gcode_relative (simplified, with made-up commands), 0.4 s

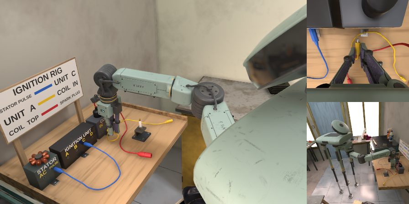R 850 -29 53, 9 0 -100, 37 -93 3, 12. Camera 64 336 648, 70 -52 -49, -62 -78 -6

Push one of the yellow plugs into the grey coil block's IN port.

G91 G1 X19.0 Y8.5 Z-0.1 A0.0 B4.5 C0.1 S0.2
